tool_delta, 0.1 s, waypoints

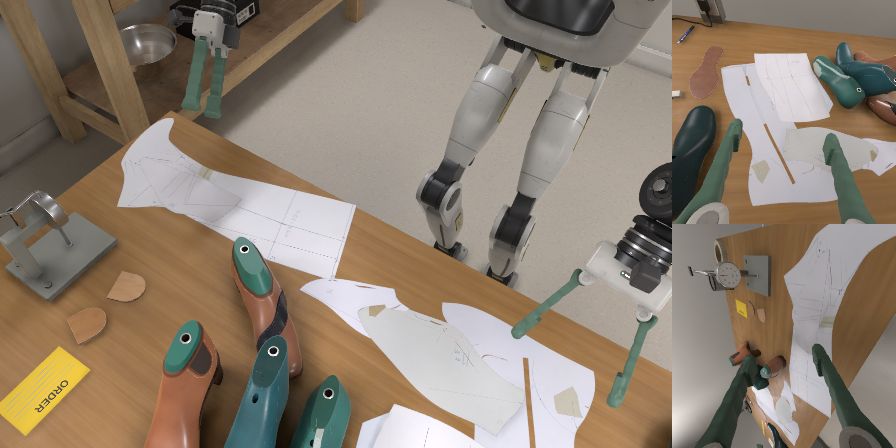R -251 718 847, -18 67 -72, 16 74 65, 87. L 301 712 329, -46 74 -50, -73 0 68, 124. Camera 886, 0 79 62, 100 0 0

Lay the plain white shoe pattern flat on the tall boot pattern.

done
